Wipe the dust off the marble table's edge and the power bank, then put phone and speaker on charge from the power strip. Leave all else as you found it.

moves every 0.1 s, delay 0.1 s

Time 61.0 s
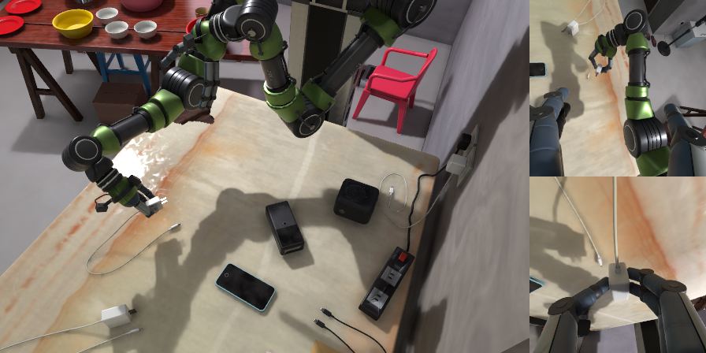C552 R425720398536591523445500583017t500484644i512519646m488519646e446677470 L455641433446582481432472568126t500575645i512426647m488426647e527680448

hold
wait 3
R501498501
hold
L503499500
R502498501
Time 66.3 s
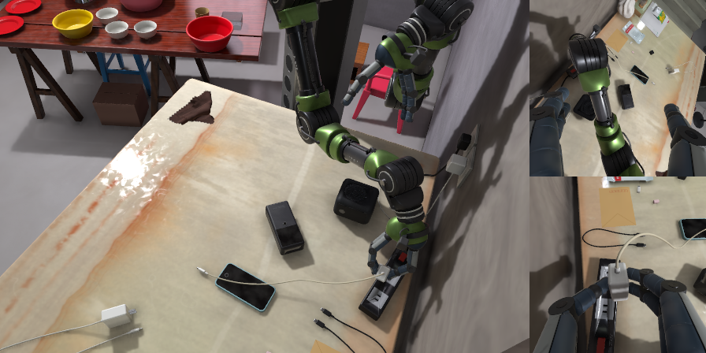C552 R573712347465581453414492550017t500483645i512518646m488518646e541694454 L564640409475582448404471500126t500575645i512426647m488426647e604679471

R507508489465508516500
R507515491469506514500
R507522494476504510500
R506527496484502507500
R504522498491500504500
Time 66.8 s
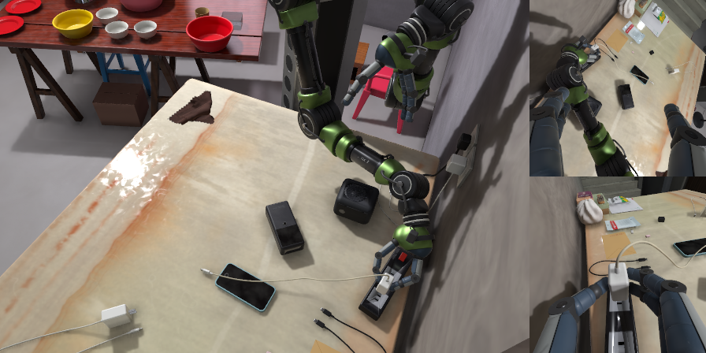C552 R575716342446548431421499561017t500483645i512518646m488518646e543698462 L564640409475582448404471500126t500575645i512426647m488426647e604679471

hold
hold
hold
hold
hold
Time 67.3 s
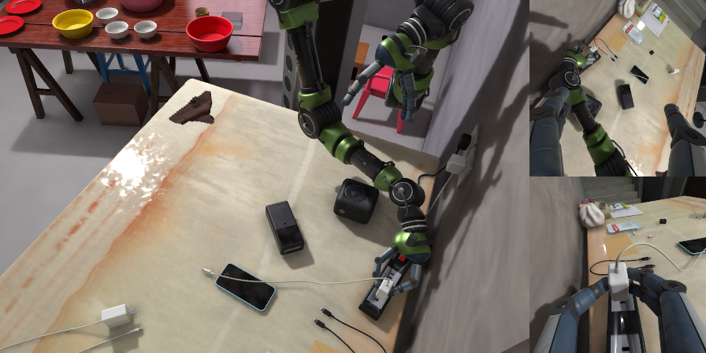C552 R576721341445542428421500561017t500483645i512518646m488518646e544698463 L564640409475582448404471500126t500575645i512426647m488426647e604679471

hold
hold
hold
hold
hold
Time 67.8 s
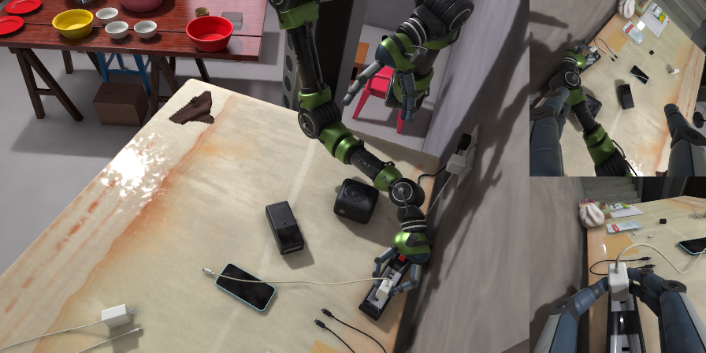C552 R576721341445542428421500561017t500483645i512518646m488518646e544698463 L564640409475582448404471500126t500575645i512426647m488426647e604679471

hold
Rt500524490i500476489m500476489
hold
hold
hold
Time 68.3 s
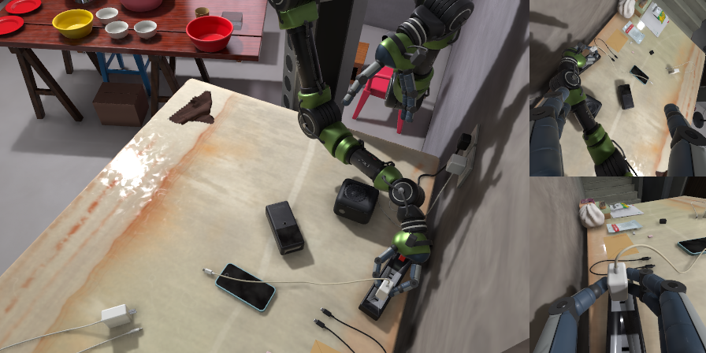C552 R576721341445542428421500561018t500482645i512517646m488517646e544698463 L564640409475582448404471500126t500575645i512426647m488426647e604679471

Rt500526488i500478490
hold
hold
hold
hold
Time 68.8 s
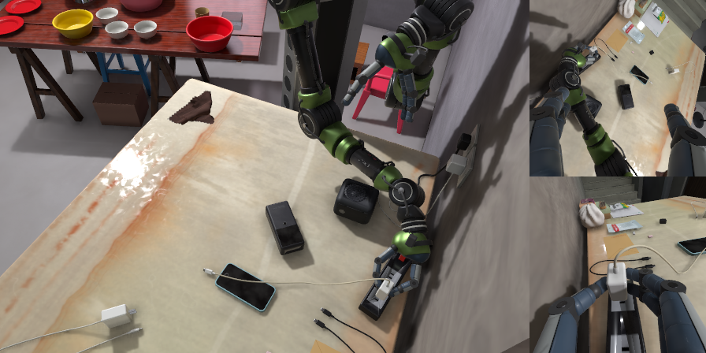C552 R576721341445542428421500561018t500482645i512517646m488517646e544698463 L564640409475582448404471500126t500575645i512426647m488426647e604679471

hold
hold
hold
hold
hold
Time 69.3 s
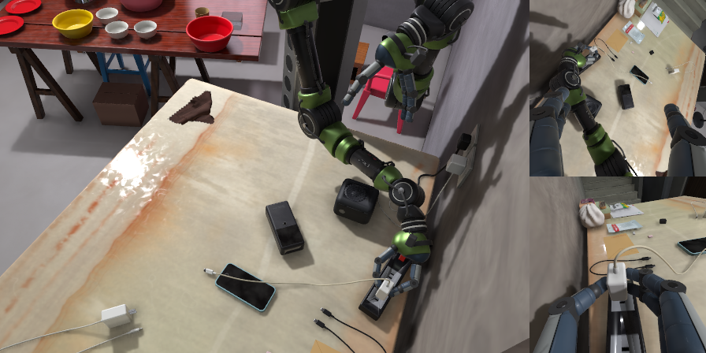C552 R576721341445542428421500561018t500482645i512517646m488517646e544698463 L564640409475582448404471500126t500575645i512426647m488426647e604679471

hold
hold
hold
hold
hold
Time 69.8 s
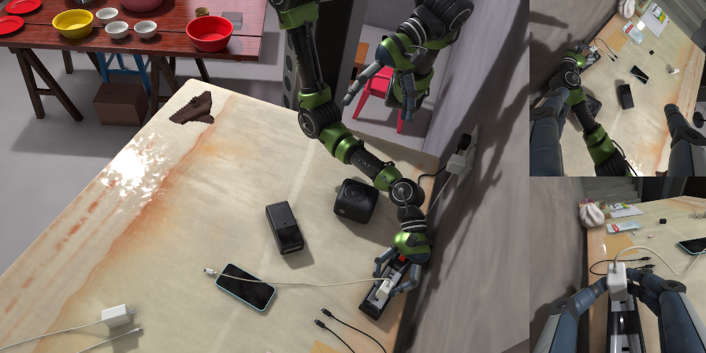C552 R576721341445542428421500561018t500482645i512517646m488517646e544698463 L564640409475582448404471500126t500575645i512426647m488426647e604679471

hold
hold
hold
hold
hold
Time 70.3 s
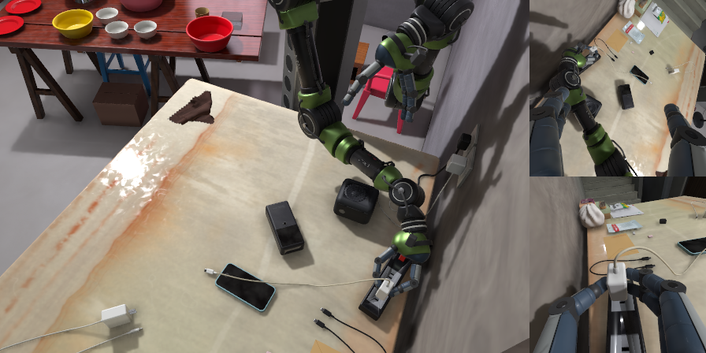C552 R576721341445542428421500561018t500482645i512517646m488517646e544698463 L564640409475582448404471500126t500575645i512426647m488426647e604679471

hold
hold
hold
hold
hold
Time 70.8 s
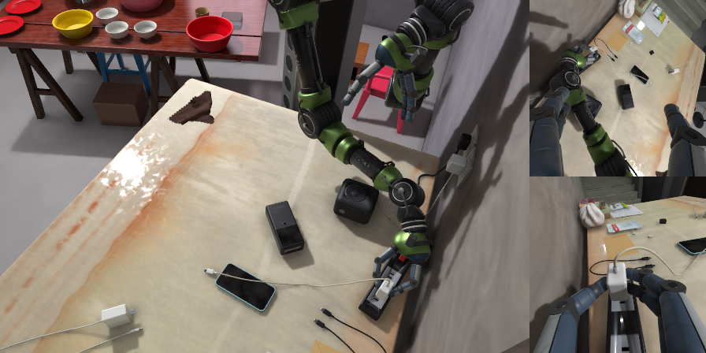C552 R576721341445542428421500561018t500482645i512517646m488517646e544698463 L564640409475582448404471500126t500575645i512426647m488426647e604679471

hold
hold
hold
hold
hold
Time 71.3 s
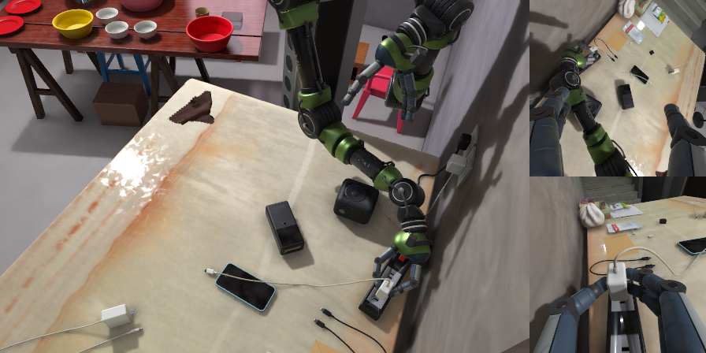C552 R576721341445542428421500561018t500482645i512517646m488517646e544698463 L564640409475582448404471500126t500575645i512426647m488426647e604679471

hold
hold
hold
R499503502
R497507502
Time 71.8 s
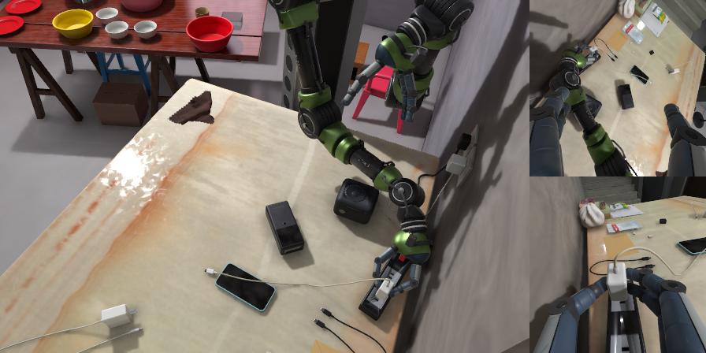C552 R576721341445542428421500561018t500482645i512517646m488517646e544698463 L564640409475582448404471500126t500575645i512426647m488426647e604679471

R497510502
R497510502
R499509502
R499509502
hold
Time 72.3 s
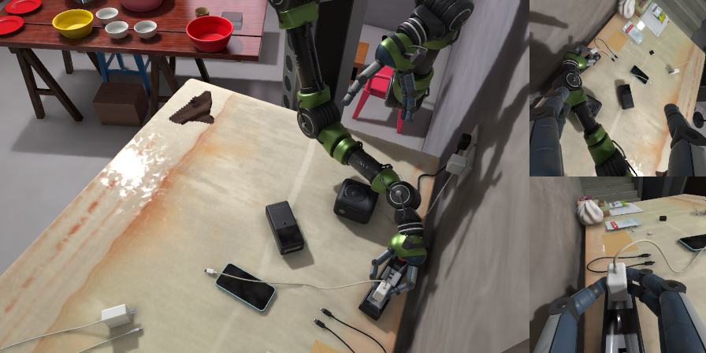C552 R575724341445542428421500561018t500482645i512517646m488517646e543698464 L564640409475582448404471500126t500575645i512426647m488426647e604679471

R500503501
hold
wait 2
R500504501t500527487m500478491
R500508501
R500512501
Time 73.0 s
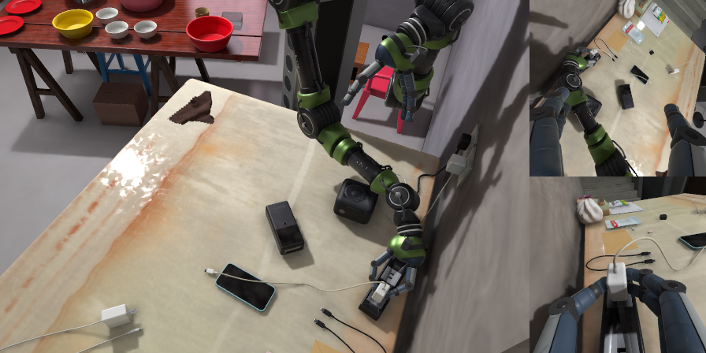C552 R575726341445542428421500561018t500482645i512517646m488517646e543698464 L564640409475582448404471500126t500575645i512426647m488426647e604679471

R500514501
R500513501
R499511501
R499509502
R499507502501500499500
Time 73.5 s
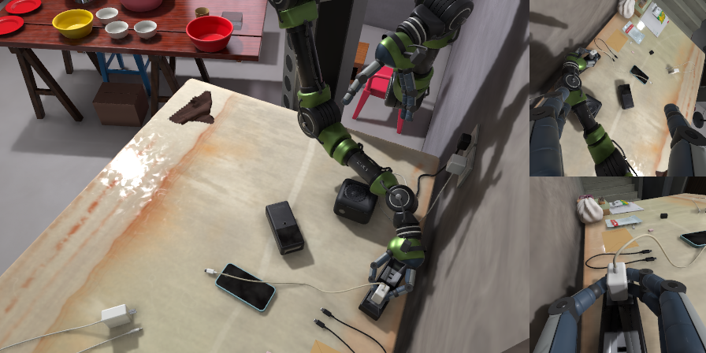C552 R575728341445541428421501561017t500483645i512517645m488517646e543698463 L564640410475582448404471500126t500575645i512426647m488426647e604679471

R499505502
R499503503
R499503502
R499503501
R499503500
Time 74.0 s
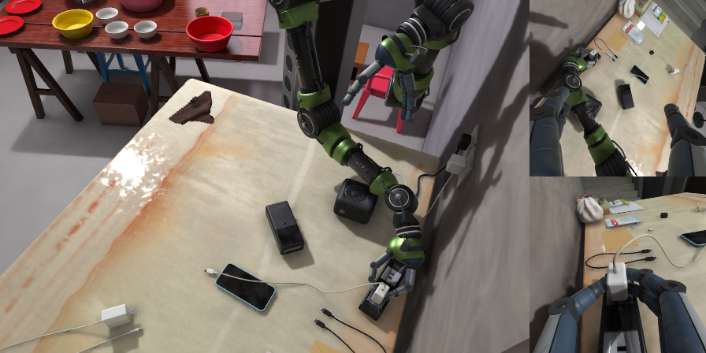C552 R575728342445542428421501561017t500482645i512517645m488517646e543698464 L564640409475582448404471500126t500575645i512426647m488426647e604679471

R499503499
hold
hold
R499502501
hold
hold
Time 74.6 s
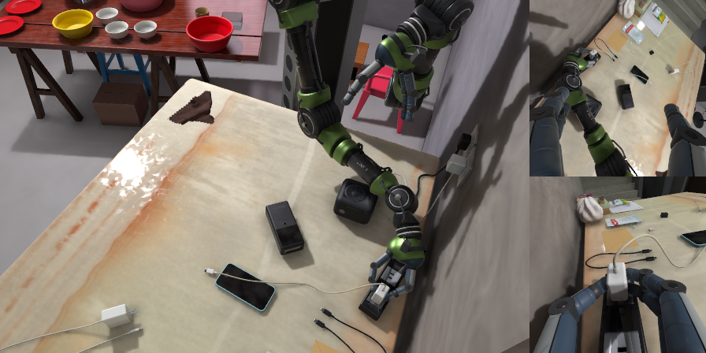C552 R575728341445542428421501561017t500483645i512517645m488517646e543698463 L564640409475582448404471500126t500575645i512426647m488426647e604679471

hold
R499506502
R499510502
R499512501
R499513501
R499510501
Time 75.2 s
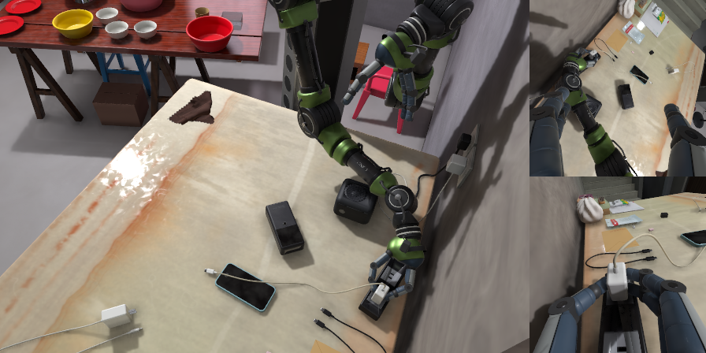C552 R575729341445542428421501561017t500483645i512517645m488517646e543698463 L564640410475582448404471500126t500575645i512426647m488426647e604679471

R499505502
R499502503
R499500503
hold
R499500502
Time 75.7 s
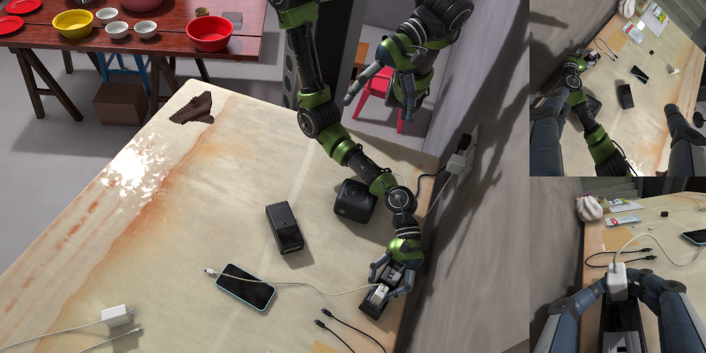C552 R575729341445542428421501561017t500482645i512517645m488517646e543698464 L564640409475582448404471500126t500575645i512426647m488426647e604679471

R499500501
R500500500
hold
R500499500
hold
R499498501
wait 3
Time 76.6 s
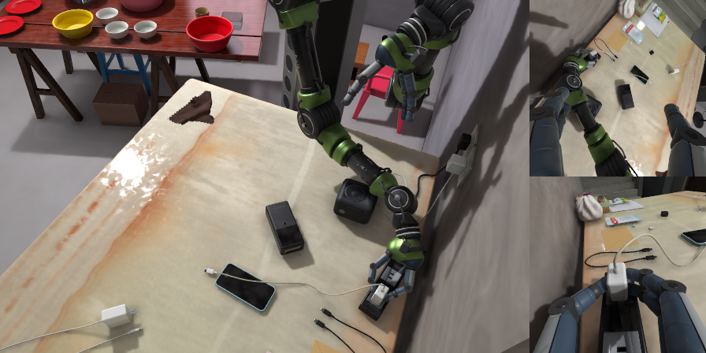C552 R575729341445543428421501561017t500482645i512517645m488517646e543698464 L564640409475582448404471500126t500575645i512426647m488426647e604679471

R500498502
hold
Rt500521491i500484494m500483493
Rt500507497i500494498m500494498
Rt500499500i500501500m500501500
Rt500498500i500502500m500502500
Rt500497500i500503500m500503500
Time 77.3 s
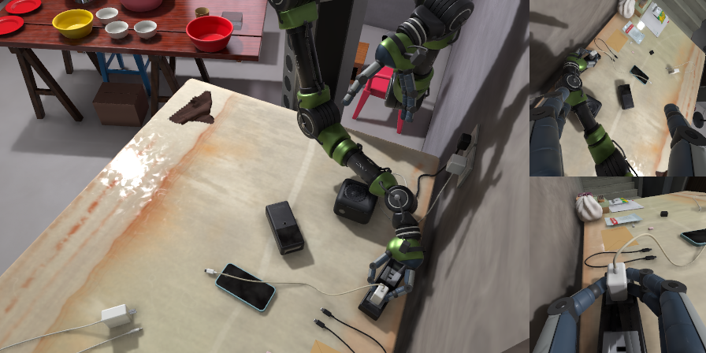C552 R575729341445543428421501561020t500481645i512518646m488518646e543698464 L564640409475582448404471500126t500575645i512426647m488426647e604679471

R500499501t500497500i500504500m500504500
Rt500490500i500509500m500509500
hold
Rt500494500
Rt500498500i500503501
